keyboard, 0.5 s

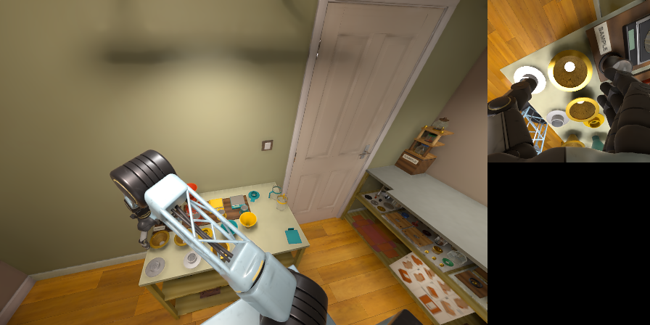R -506 879 532, 1 100 1, 25 -2 97, 123, tips 0 -74 176, 30 72 178, 0 72 178, -30 72 178. Base. Camera 1000, 0 58 82, 100 0 0

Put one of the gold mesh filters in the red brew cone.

> f18 s1 q1
